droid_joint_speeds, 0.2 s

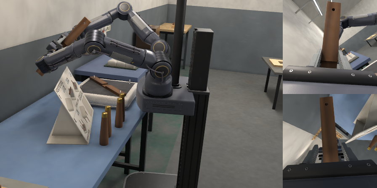R joints 10 47 23 79 44 43 33, 616 11 346, 25 90 -36, -76 -5 -65, 63. L joints 13 65 19 59 67 100 21, 568 36 401, -27 -89 37, -76 -4 -64, 43. Torso joints 580. Base. Camera 70 1793 734, 4 -95 -32, -100 -7 6

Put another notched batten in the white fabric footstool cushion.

[-0.10, 0.13, 0.00, -0.09, 0.00, -0.08, 0.01, 0.74, 0.00, 0.00, 0.00, 0.01, 0.00, 0.00, 0.00, 0.74, 0.000, 0.000, 0.000, 0.00]
